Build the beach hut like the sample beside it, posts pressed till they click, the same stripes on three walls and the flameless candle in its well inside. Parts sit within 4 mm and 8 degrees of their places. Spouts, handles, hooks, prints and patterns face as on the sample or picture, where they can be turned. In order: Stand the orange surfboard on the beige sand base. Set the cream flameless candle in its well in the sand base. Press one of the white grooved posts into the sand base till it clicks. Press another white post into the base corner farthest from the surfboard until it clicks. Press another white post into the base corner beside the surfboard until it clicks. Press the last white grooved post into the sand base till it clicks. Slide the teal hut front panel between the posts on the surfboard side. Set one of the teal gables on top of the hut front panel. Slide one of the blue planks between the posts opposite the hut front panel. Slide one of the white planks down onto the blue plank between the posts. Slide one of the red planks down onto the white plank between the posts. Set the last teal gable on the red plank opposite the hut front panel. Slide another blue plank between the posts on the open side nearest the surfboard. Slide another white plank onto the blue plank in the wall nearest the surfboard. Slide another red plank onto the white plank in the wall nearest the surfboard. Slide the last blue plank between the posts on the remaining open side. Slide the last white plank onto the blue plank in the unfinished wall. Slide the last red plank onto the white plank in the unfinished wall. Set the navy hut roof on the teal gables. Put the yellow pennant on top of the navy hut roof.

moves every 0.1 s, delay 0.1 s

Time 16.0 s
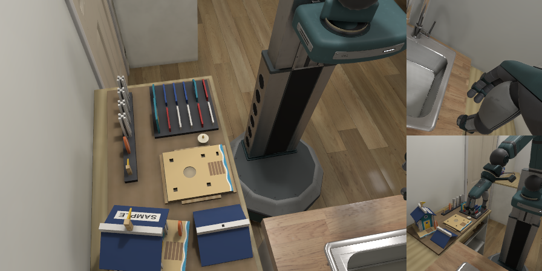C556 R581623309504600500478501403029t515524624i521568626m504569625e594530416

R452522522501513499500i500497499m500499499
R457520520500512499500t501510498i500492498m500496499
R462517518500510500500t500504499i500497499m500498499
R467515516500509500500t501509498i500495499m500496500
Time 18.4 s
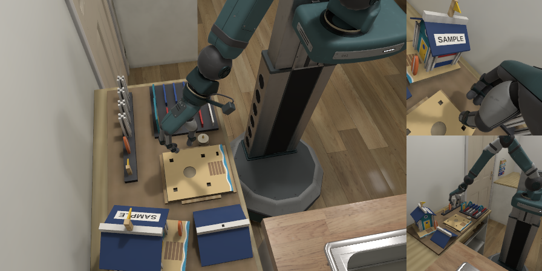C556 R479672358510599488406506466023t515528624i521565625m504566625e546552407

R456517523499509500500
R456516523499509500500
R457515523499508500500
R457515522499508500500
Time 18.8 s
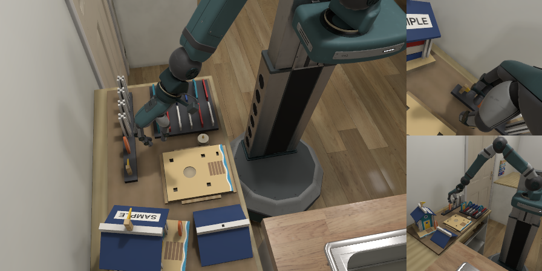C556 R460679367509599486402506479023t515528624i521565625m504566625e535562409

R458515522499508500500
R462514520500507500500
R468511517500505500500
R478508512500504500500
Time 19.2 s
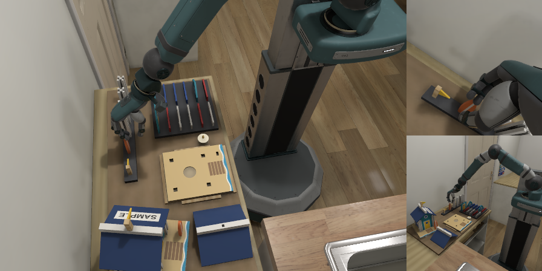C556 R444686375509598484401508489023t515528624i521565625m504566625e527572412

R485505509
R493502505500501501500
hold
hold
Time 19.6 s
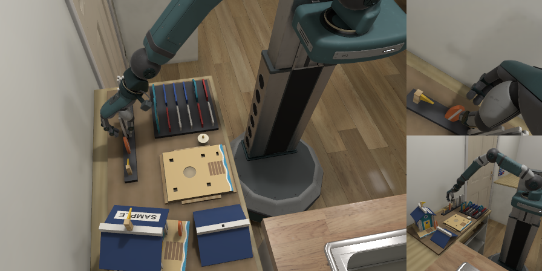C556 R438687378508598484401507492023t515528624i521565625m504566625e525575413

R500500500
R500501500
R501505497499501500500
R502510495498502500500
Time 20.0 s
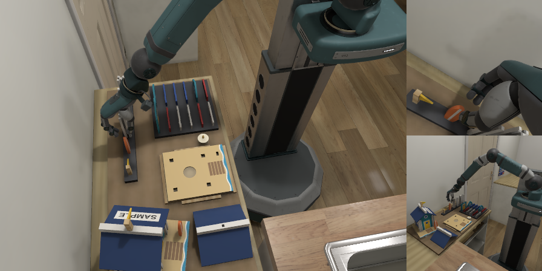C556 R438688378508598483401507493023t515528624i521565625m504566625e525576413

R502514496
R501515498
R500515499
R500515500
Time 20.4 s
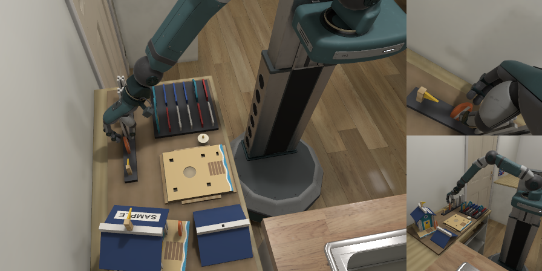C556 R439694376508598482400507494023t515528624i521565625m504566625e523580412

R500514500
R500514500
R500513500
R500511500
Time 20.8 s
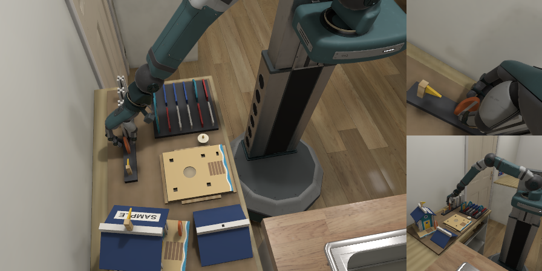C556 R439700376508598482400507494023t515528624i521565625m504566625e522585411

R500506500
hold
hold
Rt500505500i500496500m500495500
hold
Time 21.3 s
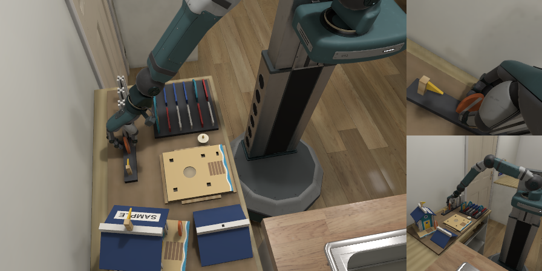C556 R439702376508598482400507494023t515528624i521565625m504566625e521586411

Rt500505500i500496500m500494500
Rt500504500i500495500m500494500
Rt500504500m500494500
Rt500504500i500495500m500494500
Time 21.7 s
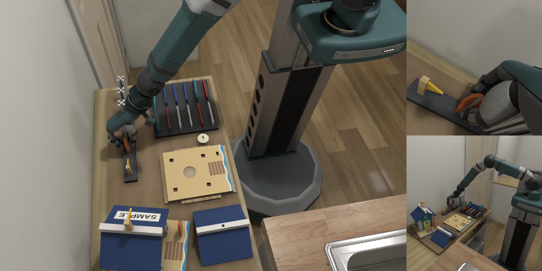C556 R439702376508598482400507494010t515534624i521560625m504558626e521586411

Rt500504500i500495500m500494500
Rt500499500i500495500m500499499
Rt500499500i500495500
Rt500504499i500499499m500497498
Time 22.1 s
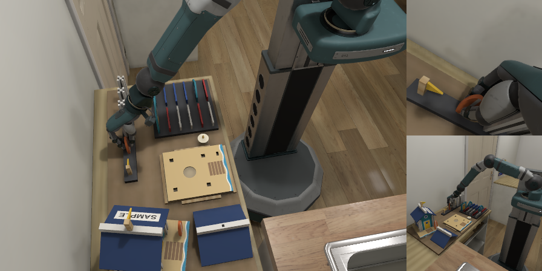C556 R439702376508598482400507494005t515535625i521554626m504555626e521586411

Rt500507498i500499499m500496499
hold
hold
R500493500m500496499
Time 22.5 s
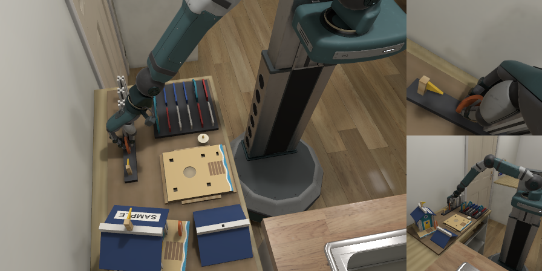C556 R439702376508598482400507494004t515536624i521555625m504555626e521586411

R501485500
R506476500
R513472500499500500500
R530477499
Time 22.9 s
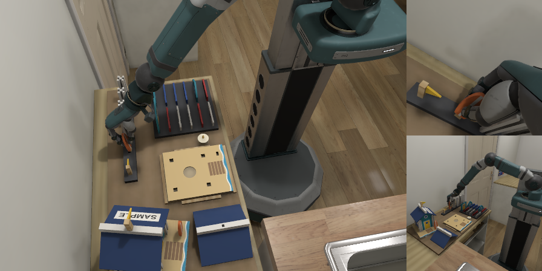C556 R440695376508598482400507494003t515536624i521555625m504554626e524578412

R546486498498499500500
R555492498498499500500
R556494499498499500500
R556495498498498500500
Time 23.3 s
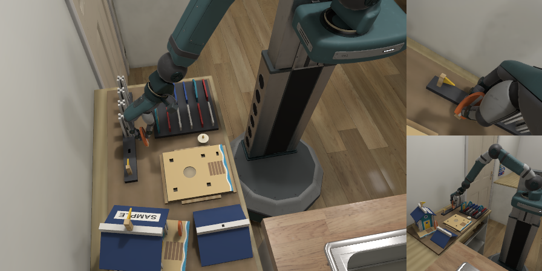C556 R460689376507597479400506493003t515536624i521555625m504554626e533563411

R556496498498498500500
R557498497498497500500
R556499497498497500500
R553505497498497499500
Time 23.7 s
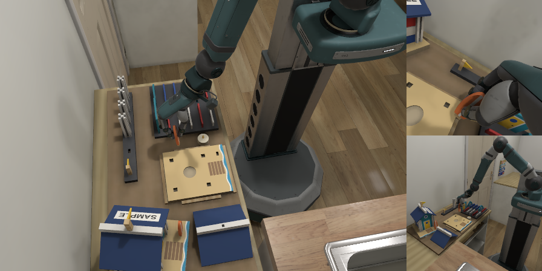C556 R483687375507597476401504489003t515536624i521555625m504554626e541555410

R548511498498497499500
R540516498499497499500
R532517497499497500500
R522515498499498500500
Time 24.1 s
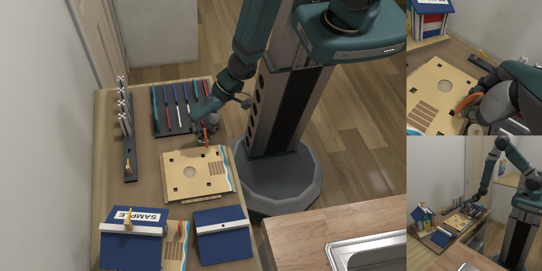C556 R502692375508596474401504485003t515536624i521555625m504554626e542556405

R514511498
R507506499500499499500
hold
hold
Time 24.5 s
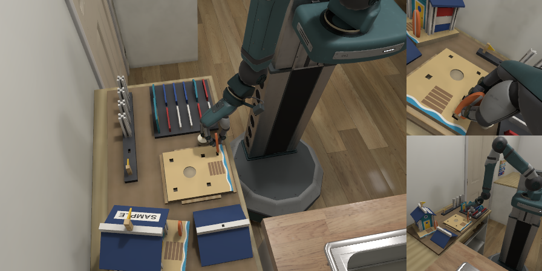C556 R507696375509596474402505483003t515536624i521555625m504554626e541558403

hold
R500501499500498502500
R500502498501496503500
R501502497502495504500
R501502497502495504500
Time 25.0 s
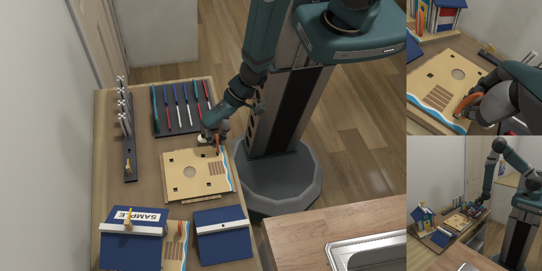C556 R507697374507597475402502479003t515536624i521555625m504554626e541559403

R501503498
R500503499
R500504500500500500500
R500504500
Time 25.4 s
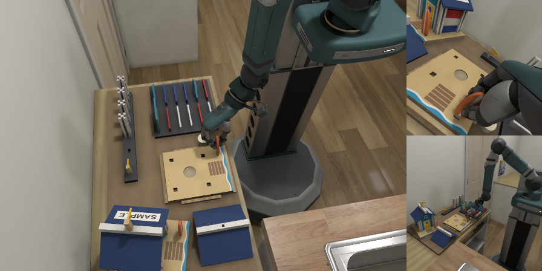C556 R507698373505597476403500475003t515536624i521555625m504554626e540561402

R501504499
R501503498
R502503498500499500500
R502503498
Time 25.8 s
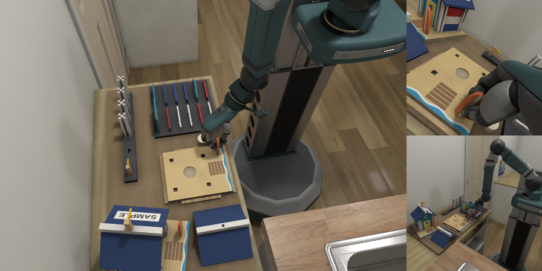C556 R508700373506597476403500475003t515536624i521555625m504554626e540562401

R501503499
R500503500
R500502500
hold
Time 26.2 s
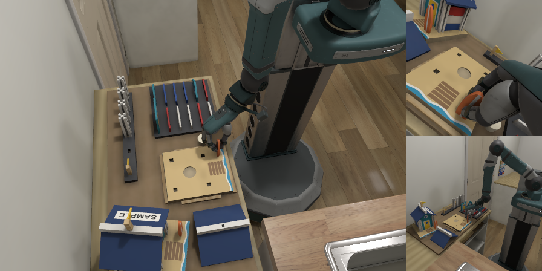C556 R508701373506597477403499475003t515536624i521555625m504553626e539563400

hold
Rt500502499i500498499m500498499
Rt501500500i500499500m500499500
Rt500498500i500502500m500502500
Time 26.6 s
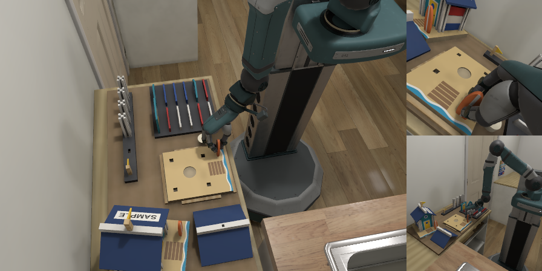C556 R508701373506597477403499475004t516535624i521555625m504553626e539563400

Rt500496500i500505500m500505500
Rt499490500i500512500m500513500
Rt499492500i500510500m500512500
Rt500496500i500506500m500508500
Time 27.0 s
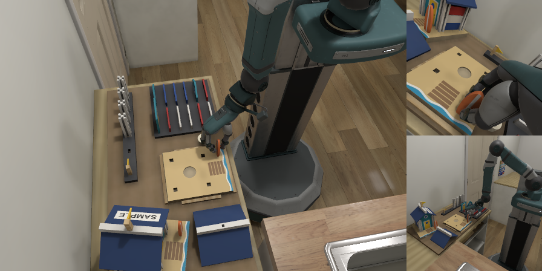C556 R508701373506597477403500475021t515528624i521565625m504564626e539563400

hold
Rt500501500
hold
hold
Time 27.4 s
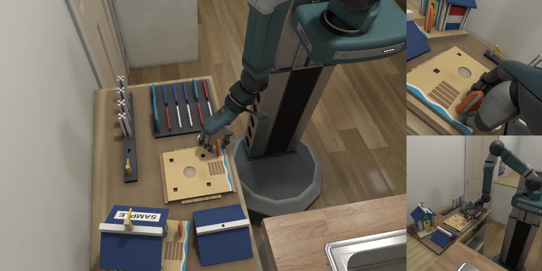C556 R508701373506597477403500475023t515528624i521566625m504566626e539563400

hold
hold
hold
R500493500
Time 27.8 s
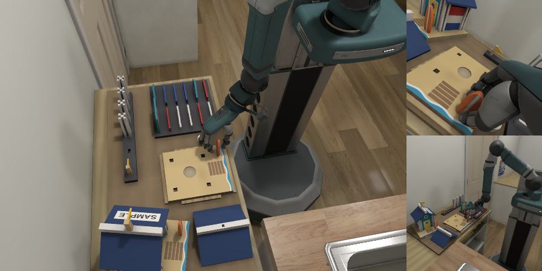C556 R508701373506597477403500475023t515528624i521566625m504566626e539563400

R499483501
R499471502501499501500
R497463504503498501500t500494500i500506500m500506500
R493466509506496501500t500490500i500510500m500510500
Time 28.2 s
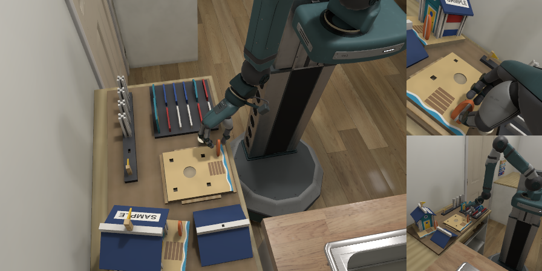C556 R507690374505597478404499473025t515527624i521567625m504567626e546553405

R489477513508494501500
R488497514509494501500t500494500
R488514514509494501500
R488525513508493501500
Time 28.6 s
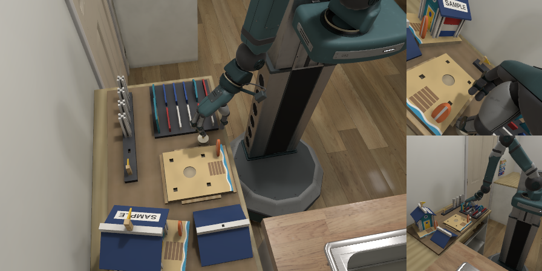C556 R503687380505599491406502465043t515518624i521576625m504576626e547550409

R488529514508493501500
R489529513507494501500
R491527512506495501500
R494520508504496501500
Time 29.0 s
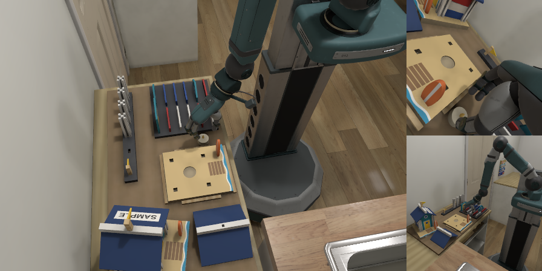C556 R498699385504600502410505457043t515518624i521576625m504576626e538559408

R497513504
R498506502
R500502501500500500500
hold
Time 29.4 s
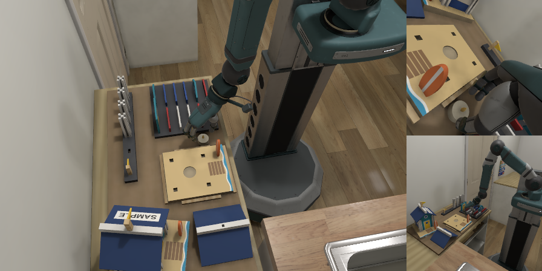C556 R498703386504600504411505455044t515518624i521576625m504576626e535562408

hold
R500505500
R500510500
R500514500
R500514500
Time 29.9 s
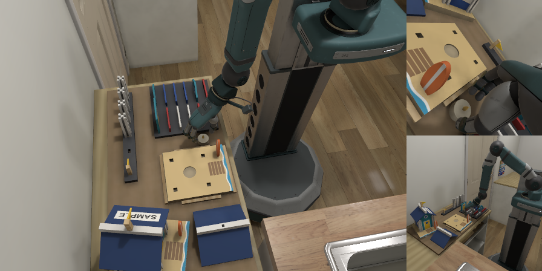C556 R498706386504600504411505455044t515518624i521576625m504576626e533566407

R500512500
R500510501
R500506500
R500502500
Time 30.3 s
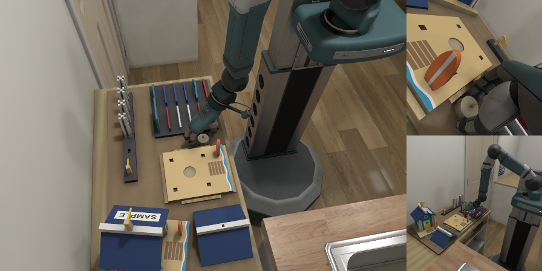C556 R498711387504600504411505455044t515518624i521576625m504576626e531569406

hold
Rt500506500i500495500m501494500
hold
Ri500495500m500494500
Rt500505500i500495500m500494500
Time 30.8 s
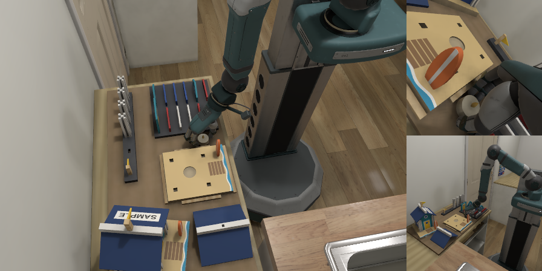C556 R498711386504600504411505455034t515522624i521572625m504571626e531569406

Rt500504500i500495500m500494500
Rt500499500i500498500m500499499
Rt500504499m500499499
hold
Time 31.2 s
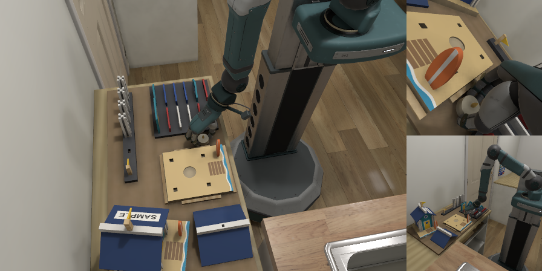C556 R498711386504600504411505455032t515522625i521569626m504568626e531569406

Rt500507499i500498500m500498500
Rt500505499i500497499
Rm500497499
hold
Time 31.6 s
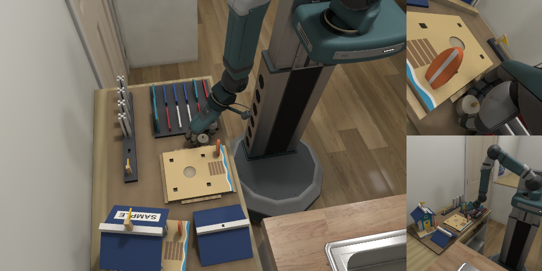C556 R498711386504600504411505455030t515524624i521569626m504569626e531569406

hold
R500492499
R499482497500499500500
R498469494
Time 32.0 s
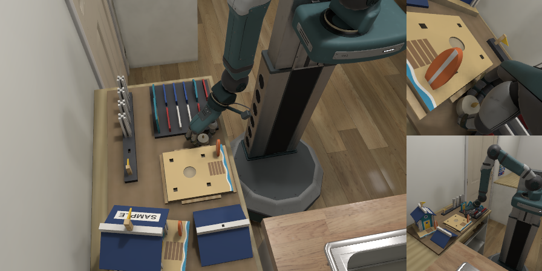C556 R497708386504600504411505455030t515523624i521569625m504568625e533566407

R497461489500498500500
R493465478500496500500
R490475469500494500500
R489489467500495500500
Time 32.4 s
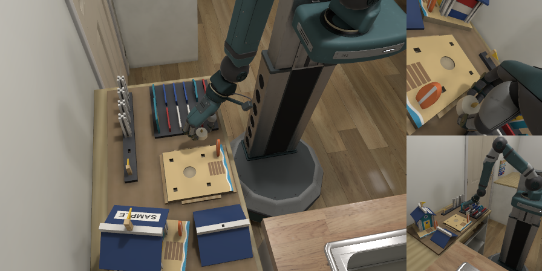C556 R495694380503600504413505451030t515523624i521569625m504568625e541556407

R490499468500495500500
R490509467499495500500
R489515465499496500500
R490521468499496500500
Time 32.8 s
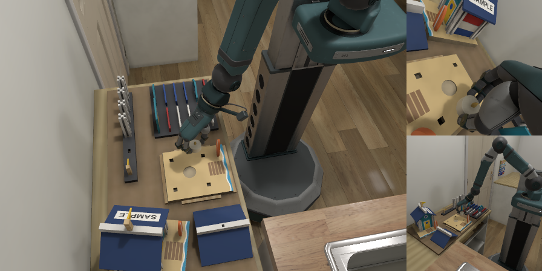C556 R490695366503600504417505445030t515523624i521569625m504568625e540562400

R493523475500497500500
R496519484
R498513492499499501500
R500507497
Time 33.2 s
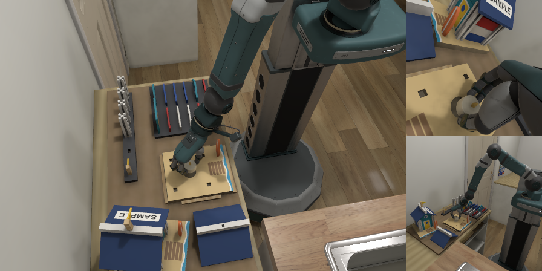C556 R487703357503600504419505442030t515523624i521569625m504568625e537570395

hold
hold
R500500500
hold
R500502499501500499500
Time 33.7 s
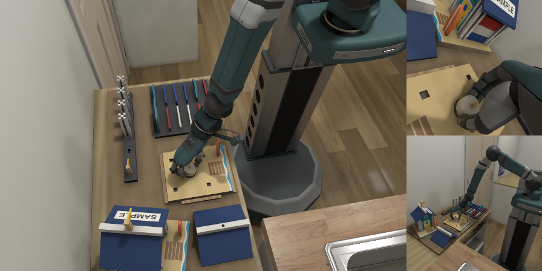C556 R487705356502600503419504442030t515523624i521569625m504568625e537571395

R500505499501500498500
R500506500
R500505500501500499500t501504500i500498500m500498500
Rt500501500i500499500m500499500
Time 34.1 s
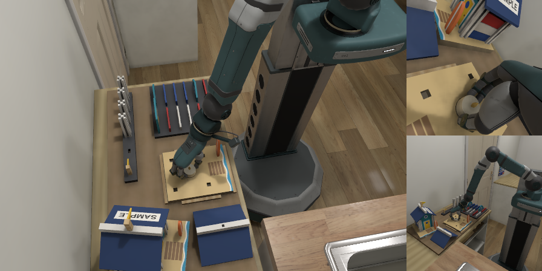C556 R487707356504600504419506442030t515523624i521569625m504568625e536572394

Rt500499500i500501500m500501500
R500501500t500497500i500504500m500504500
Rt500495500i500506500m500506500
Rt500492500i500511500m500512500
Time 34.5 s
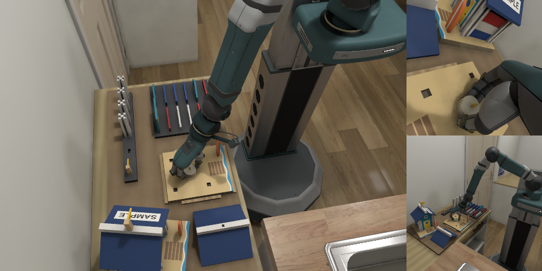C556 R487707356505600505419507442034t515521625i521569625m504569625e536572394

Rt500495500i500512501m500512500
Ri500511500m500510499
Rm500507500
R499501500500500500500i499507500m500501500
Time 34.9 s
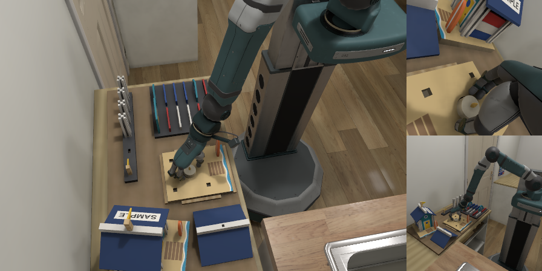C556 R487707356505600505419506442050t515515625i521578625m504582625e536572394

Rm500497501
Rm500496501
Ri500502500m500495500
hold
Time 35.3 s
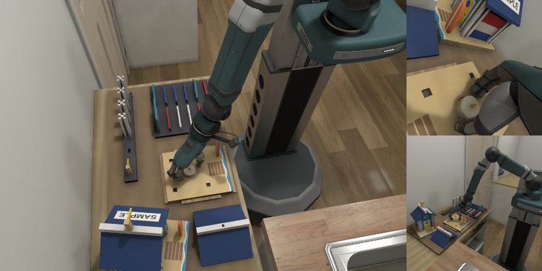C556 R487707356504600504419506442052t515515625i520583625m504581626e536572394

Ri501496501m500496500
Rm500499500
R500496500i500494500
R501489500m500501500
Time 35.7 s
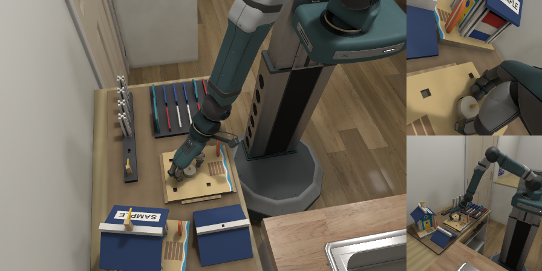C556 R487706356504600504419506442050t515515625i521582626m504577625e536572395

R500479500m500501500
R500473501
R500473501
R500476500i500501500
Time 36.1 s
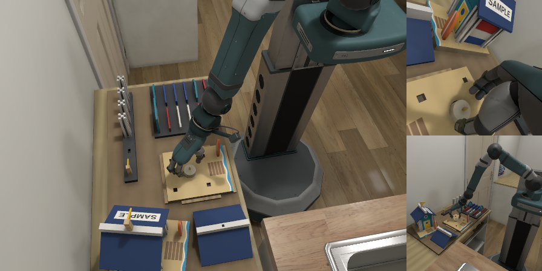C556 R487697356504600504419506442048t515515625i521578625m504578625e540564397

R500483499
R500489499
R500495500
hold
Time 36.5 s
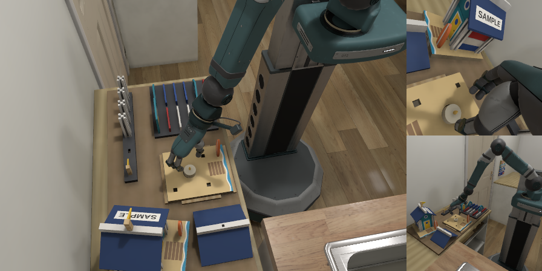C556 R487691356505600505419506442048t515515625i521578625m504578625e542560399

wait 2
Ri500501501
Rt500494501i499508502m500489495
Rt500484501i497518501m501474480
R500499500t500478499i495522498m502468460
Rt500479497i495519496m502479461
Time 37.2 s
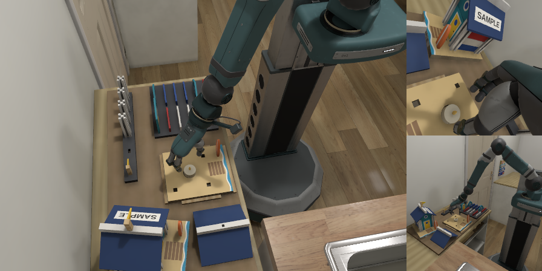C556 R487691356505600505419506442055t515505626i519591627m505559613e542560399

Rm501490473
Rm501498486
Ri500501500m500499492
Rm500500496
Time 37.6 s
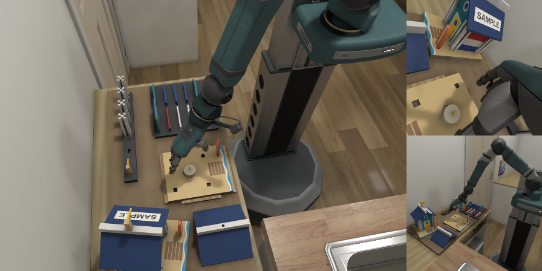C556 R487691356505600505419506442071t515488623i515606623m506544577e542560399

hold
hold
R494497504500502500500t500508502i500496502
R487494509500504499500t500518502i500489502
